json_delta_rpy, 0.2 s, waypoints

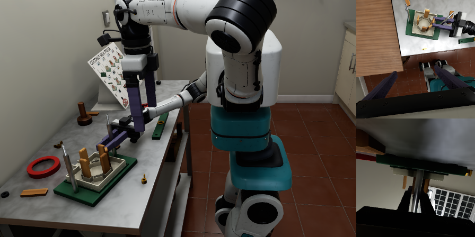R 512 118 94, 30 96 1, -96 30 0, 25. L 295 265 304, 0 0 -100, 0 -100 0, 128. Base. Camera 91 927 641, 16 -87 -46, -99 -14 -7

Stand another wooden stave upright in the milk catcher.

{"right": {"position": {"x": 0.0, "y": 0.1, "z": 0.1}, "rotation": {"roll": -0.4, "pitch": 0.3, "yaw": 0.0}, "grip": 0.31}}
